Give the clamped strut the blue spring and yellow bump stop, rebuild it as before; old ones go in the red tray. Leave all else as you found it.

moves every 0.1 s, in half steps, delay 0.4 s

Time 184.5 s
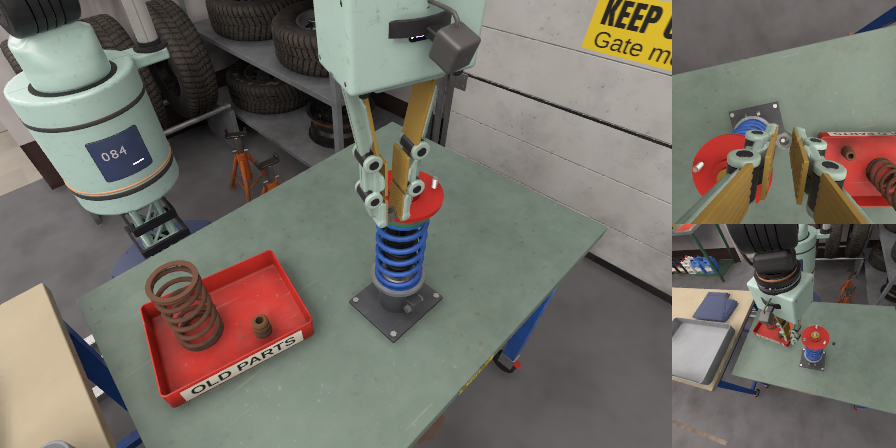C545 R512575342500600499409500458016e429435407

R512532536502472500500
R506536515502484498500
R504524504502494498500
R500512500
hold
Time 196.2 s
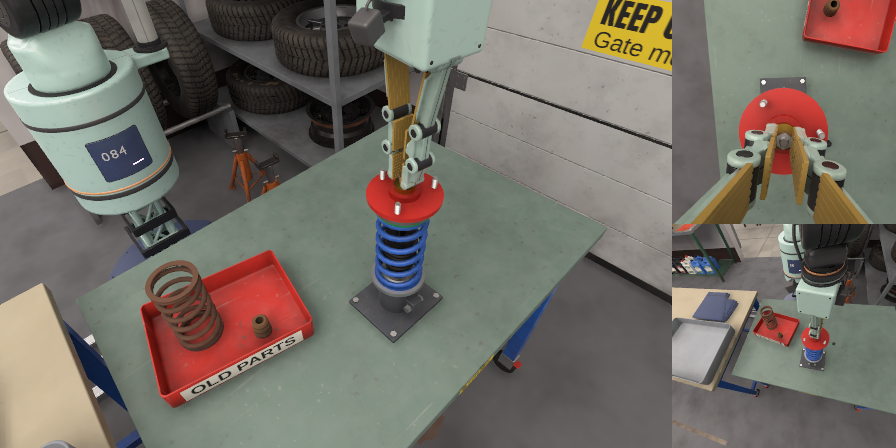C545 R519582360500600500462500592016e435435414

R500500500500580500500
R500500500500580500500
R500500500500580500500
R500500500500580500500
R500500500500582500500
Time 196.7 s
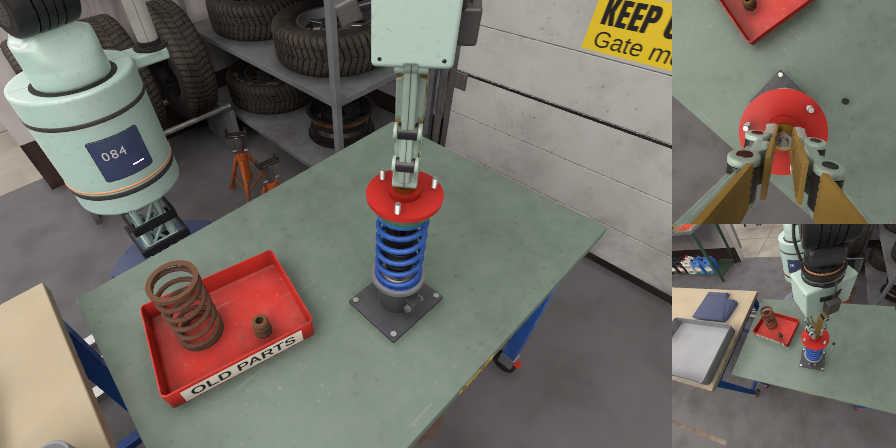C545 R519583360500600500538500593016e435435414

R500500500500582500500
R500500500500580500500
R500500500500580500500
R500500500500582500500
R500500500500582500500
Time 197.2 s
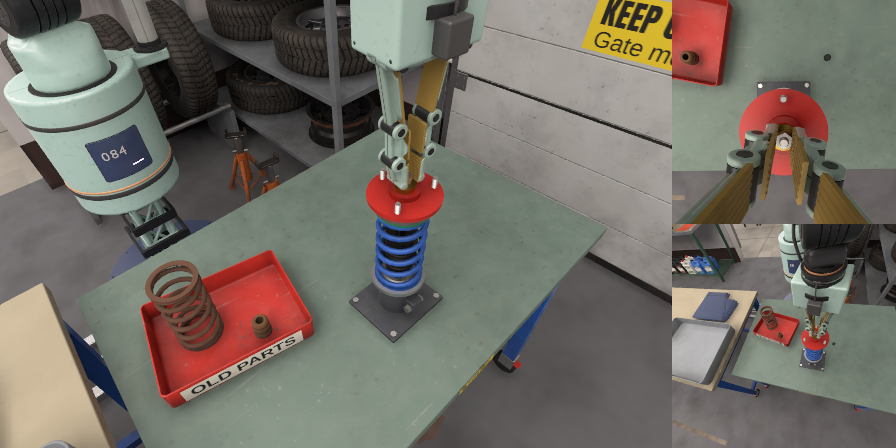C545 R519583360500600500592500540016e435435414

R500500500500580500500
R500500500500580500500
R500500500500580500500
R500500500500580500500
R500500500500582500500
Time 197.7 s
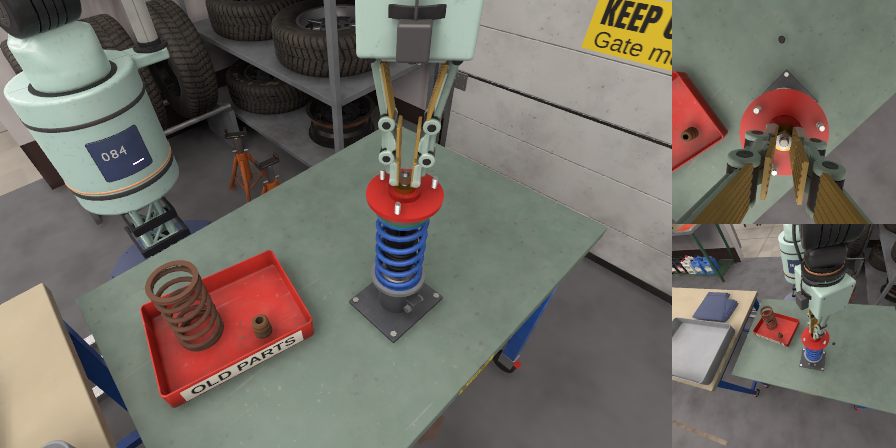C545 R519583360500600500593500465016e435435414

R500500500500582500500
R500500500500580500500
R500500500500580500500
R500500500500580500500
R500500500500582500500
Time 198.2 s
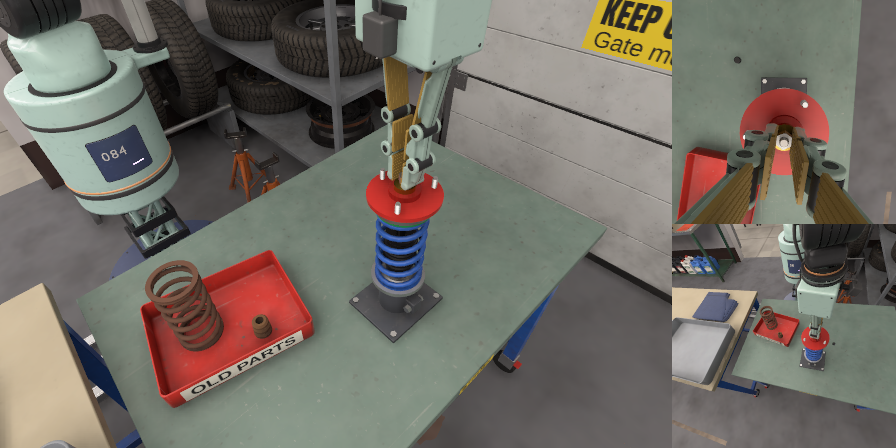C545 R519583360500600500542500409016e435435414

R500500500500572500511
R500500500500540500500
hold
hold
hold
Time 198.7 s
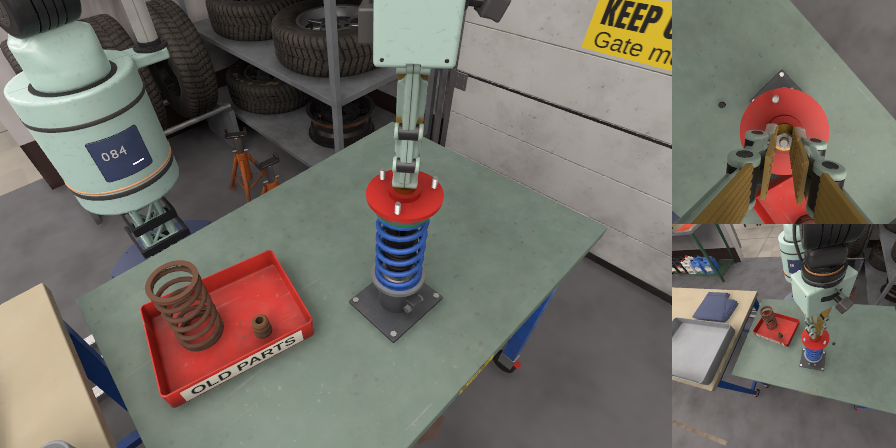C545 R519583360500600500469500405016e435436414

hold
R500500500500466500500
R500500500500430500500
R500500500500418500500
R500500500500418500500
R500500500500418500500
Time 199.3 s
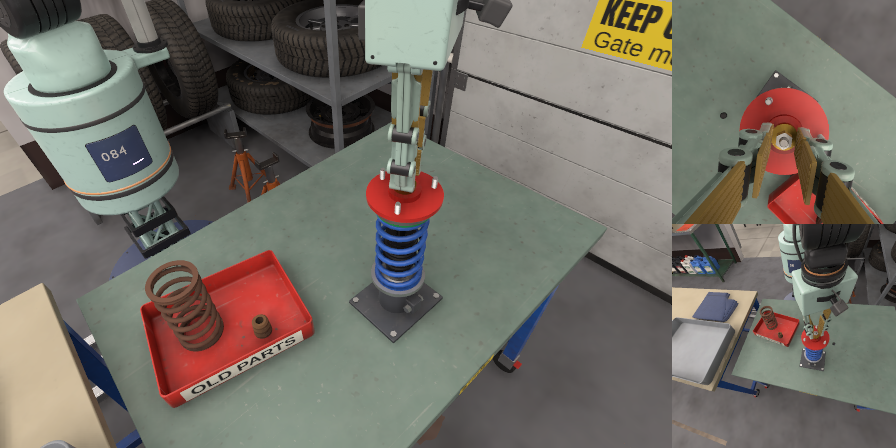C545 R519583360500600500467500406027e435436414

R500500500500420500500
R500500500500420500500
R500500500500420500500
R500500500500418500500
R500500500500418500500
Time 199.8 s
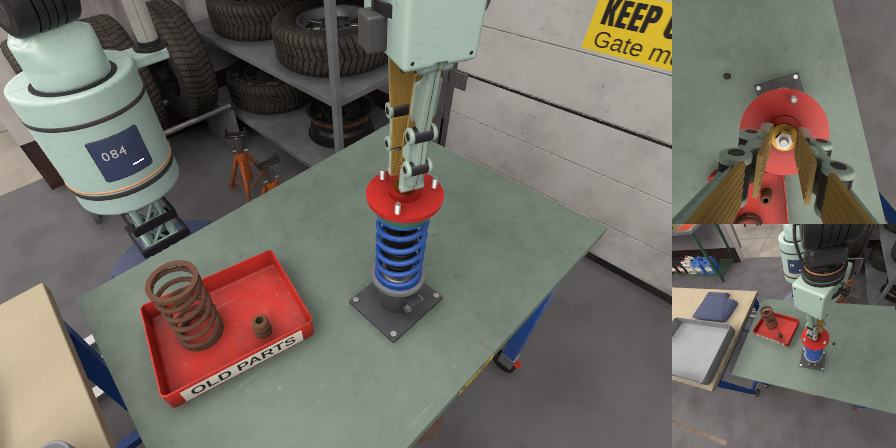C545 R519583360500600500542500409027e435435415

R500500500500420500500
R500500500500420500500
R500500500500418500500
R500500500500420500500
R500500500500420502500
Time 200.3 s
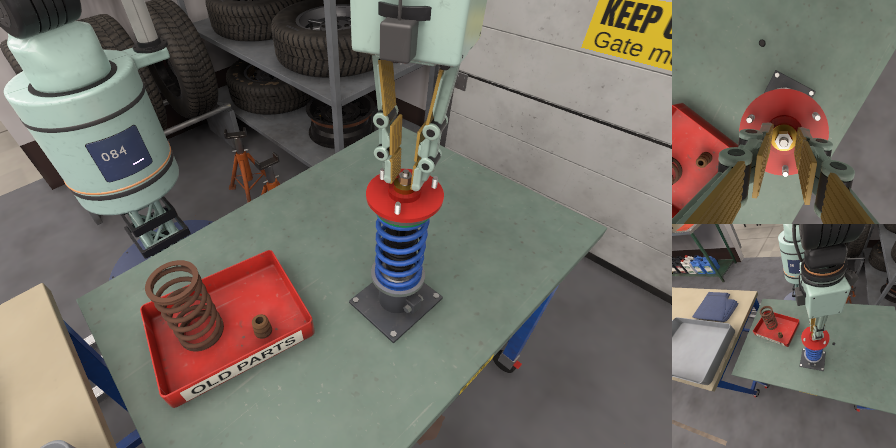C545 R519583360500600500594500465027e435435415

R500500500500420502500
R500500500500418500500
R500500500500418500500
R500500500500420500500
R500500500500420500500
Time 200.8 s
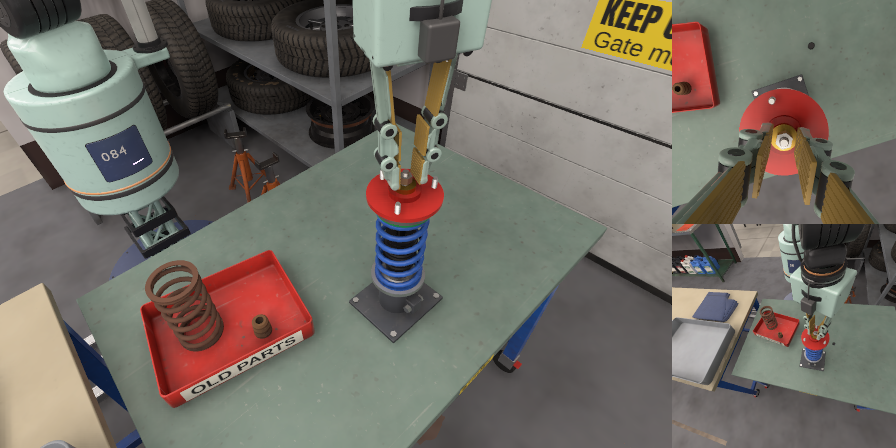C545 R519583360500600500592500540027e435436414

R500498500500420500500
R500500500500420500500
R500502500500420500500
R500500500500418500500
R500498500500418500500
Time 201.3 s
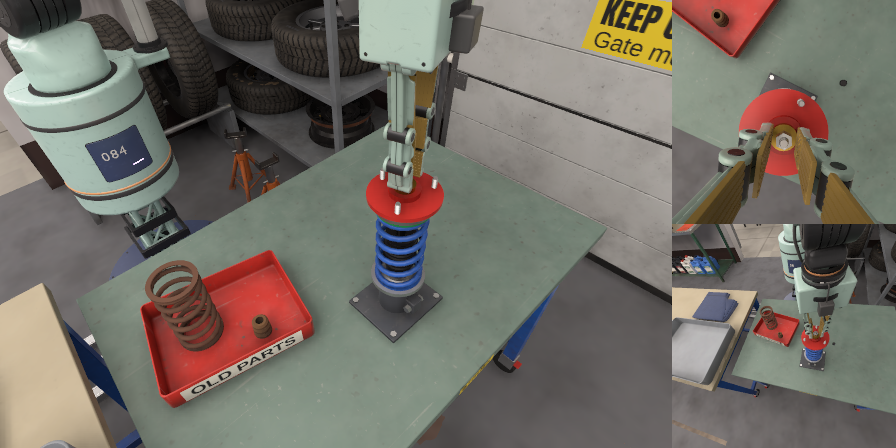C545 R519583360500600500537500593027e435435414

R500500500500420500500
R500500500500420500500
R500500500500420500500
R500500500500420500500
R500500500500420500500
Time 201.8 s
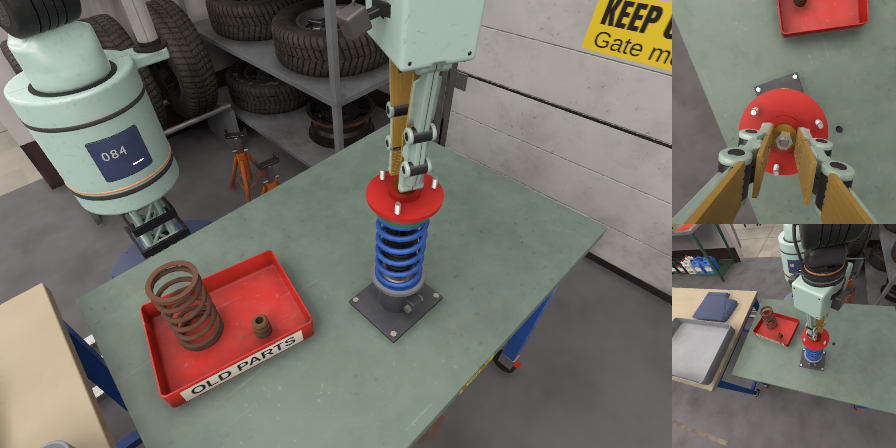C545 R519583360500600500461500592027e435435414

R500500500500418500500
R500500500500418500500
R500500500500420500500
R500500500500430500500
R500500500500460500500
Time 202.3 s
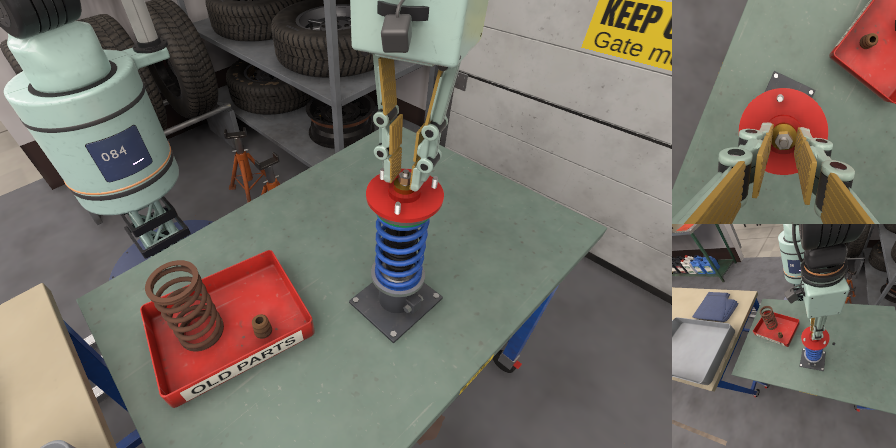C545 R519583360500600500408500539027e435435414

hold
hold
R500500500500502500481
hold
hold
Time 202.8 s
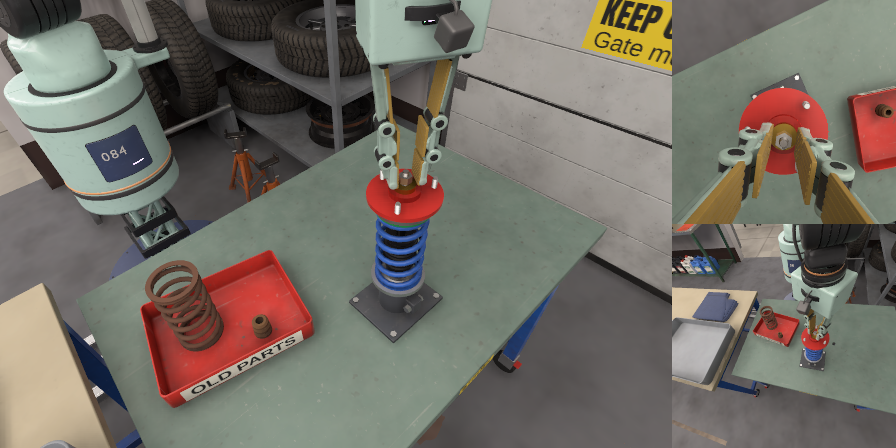C545 R519583360500600500401500483027e435435414

hold
hold
hold
hold
hold
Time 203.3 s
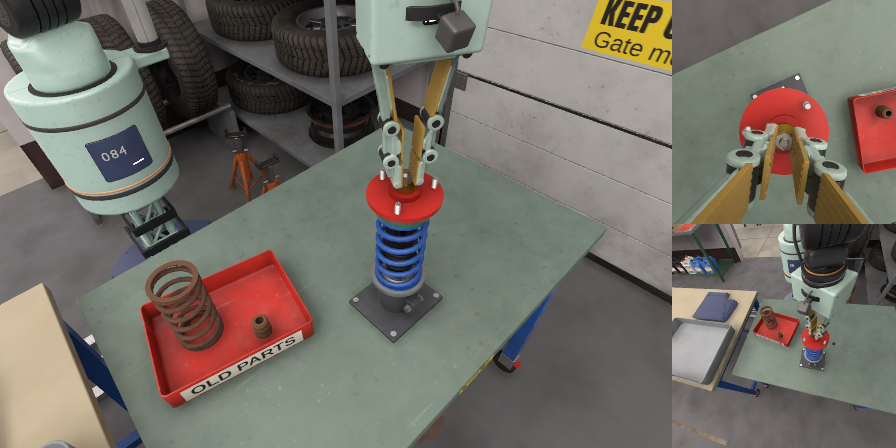C545 R519583360500600500401500484016e435436414

R500500500500534500500
R500500500500568500500
R500500500500580500500
R500500500500580500500
R500500500500582500500
R500500500500582500500
R500500500500580500500
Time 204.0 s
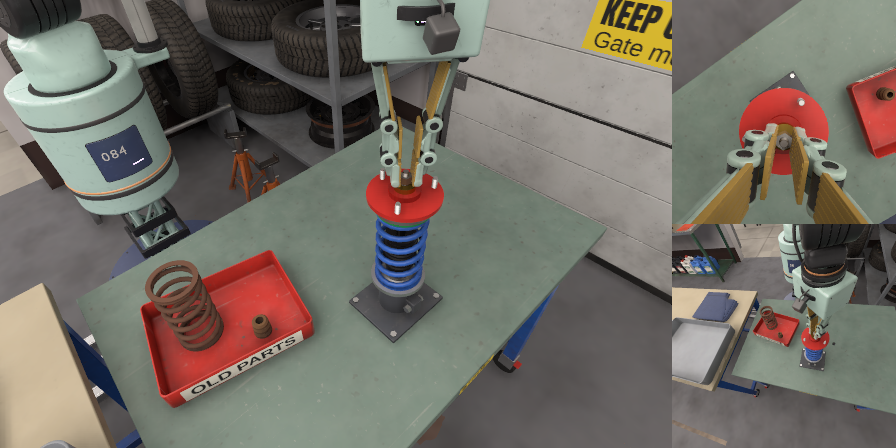C545 R519583360500600500401500517016e435436414

R500500500500580500500
R500500500500580500500
R500500500500582500500
R500500500500582500500
R500500500500580500500
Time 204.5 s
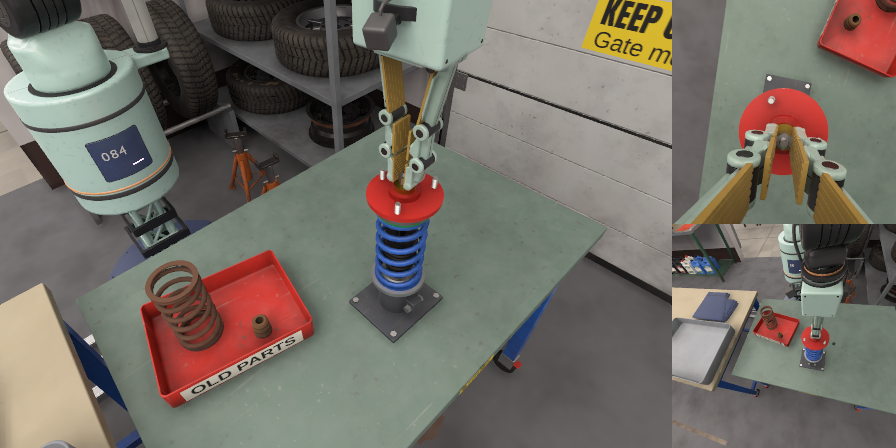C545 R519583360500600500441500581016e435436414

R500500500500580500500
R500500500500582500500
R500500500500582500500
R500500500500580500500
R500500500500580500500
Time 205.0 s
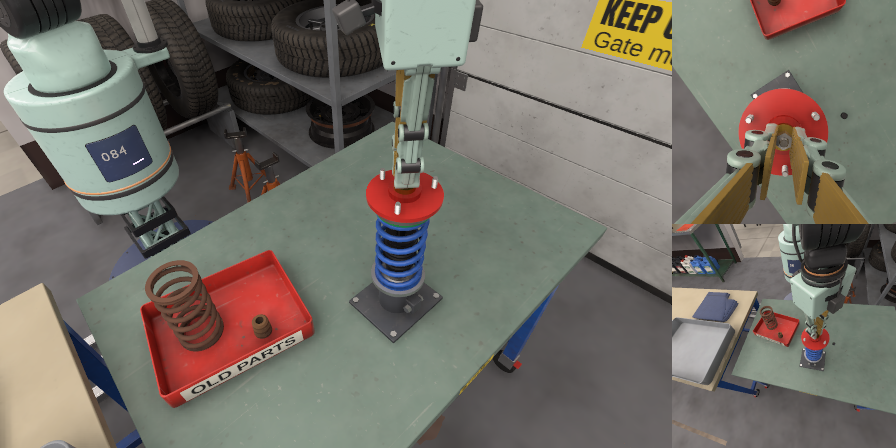C545 R519583360500600500515500599016e435436414

R500500500500582500500
R500500500500580500500
R500500500500580500500
R500500500500580500500
R500500500500582500500
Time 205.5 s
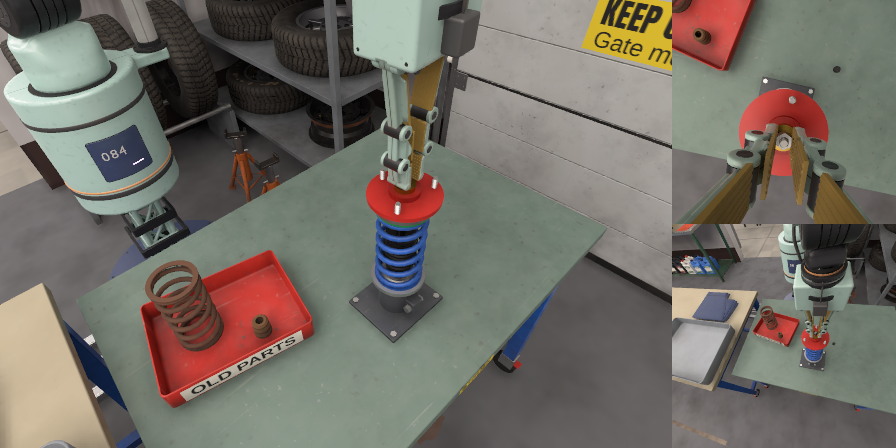C545 R519583360500600500580500560016e435436414

R500500500500582500500
R500500500500580500500
R500500500500580500500
R500500500500582500500
R500500500500580500500
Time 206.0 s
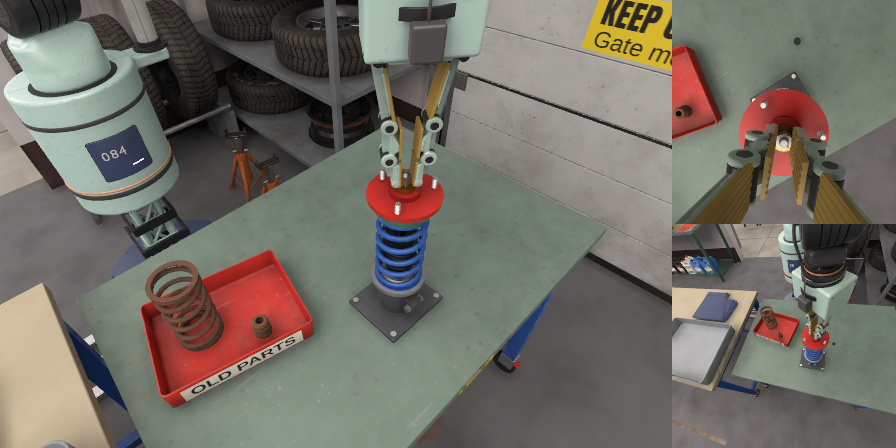C545 R519583360500600500599500487016e435436414

R500500500500580500500
R500500500500580500500
R500500500500580500500
R500500500500580500500
R500500500500582500500
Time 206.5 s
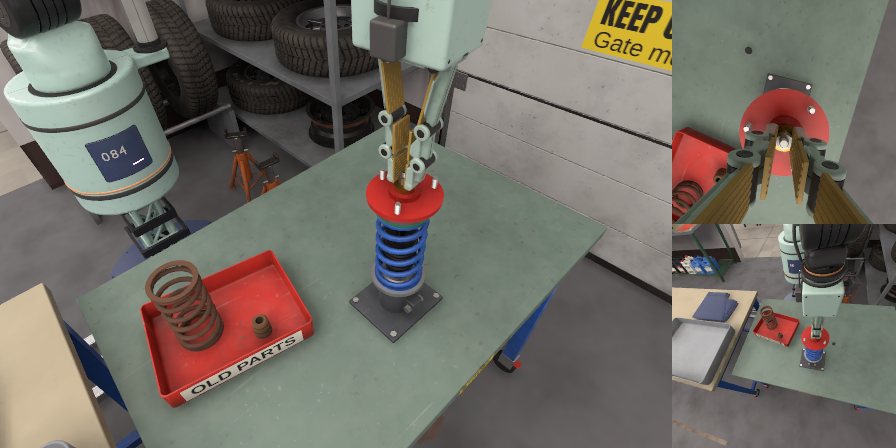C545 R519583360500600500562500421016e435436414

R500500500500582500500
R500500500500570500511
R500500500500540500500
hold
hold
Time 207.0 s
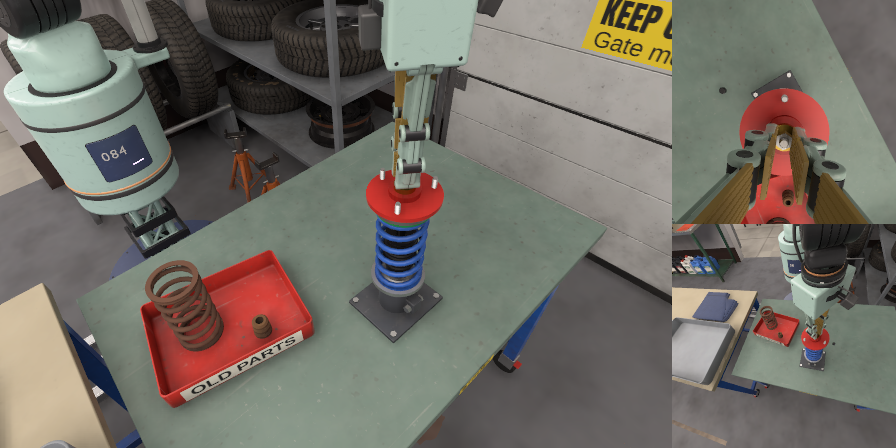C545 R519583360500600500489500401016e435436414

hold
hold
R500500500500466500500
R500500500500430500500
R500500500500418500500
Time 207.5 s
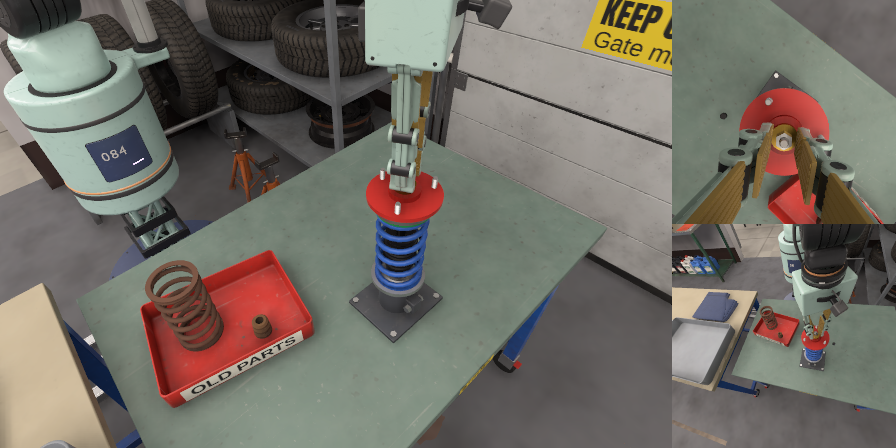C545 R519583360500600500464500407027e435436414

R500500500500420500500
R500500500500420500500
R500500500500418500500
R500500500500418500500
R500500500500420500500
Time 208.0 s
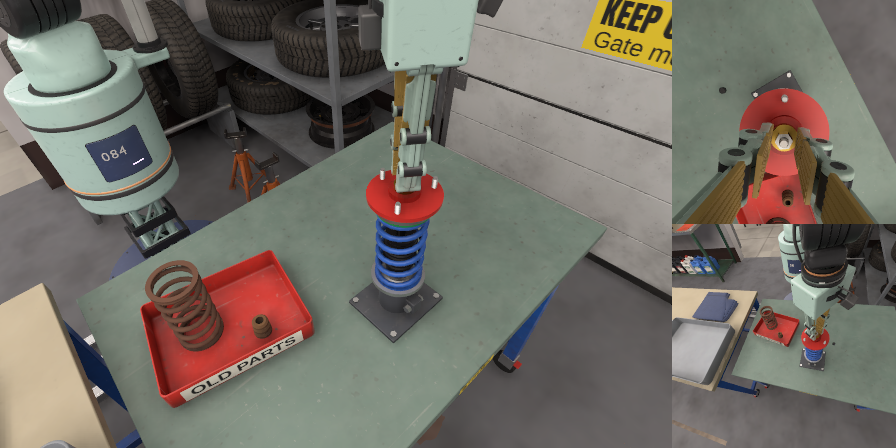C545 R519583360500600500520500402027e435436414

R500500500500420500500
R500500500500420500500
R500500500500420500500
R500500500500420500500
R498500500500418500500
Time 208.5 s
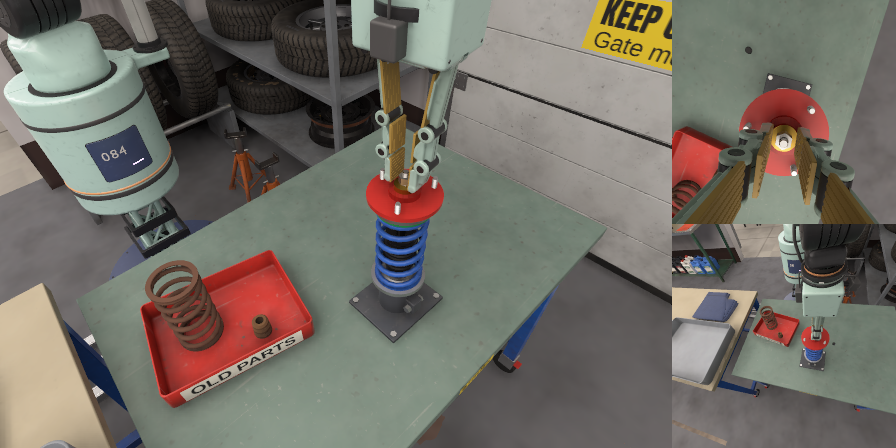C545 R519583360500600500583500444027e435436414

R498500500500418500500
R500500500500420500500
R502500500500420500500
R500500500500420500500
R500500500500420500500
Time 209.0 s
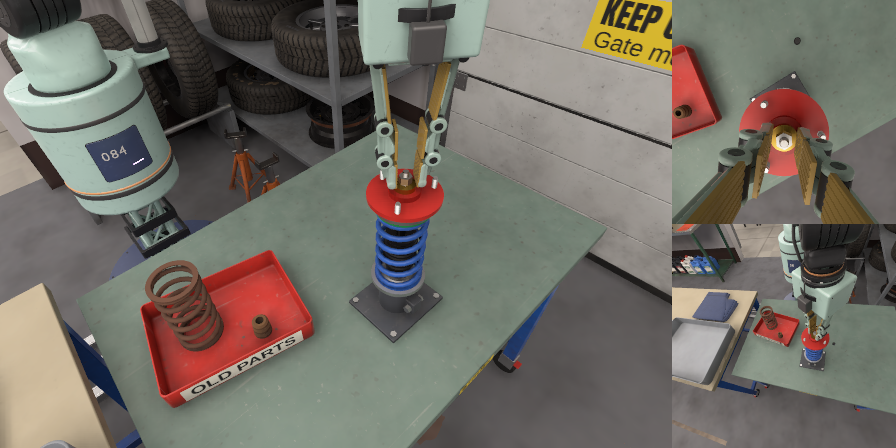C545 R519583360500600500598500519027e435435414

R500500500500420500500
R500500500498418500500
R500500500498420500500
R500500502500420500500
R500500500500420502500
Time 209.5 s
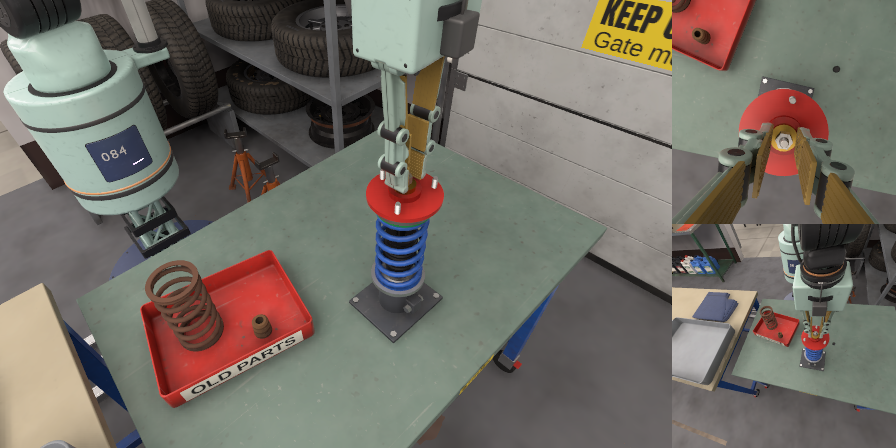C545 R519583360500600500558499582027e435436414

R500500500500418502500
R500500500500420500500
R500500500500420500500
R500498500500420500500
R500500500500420500500
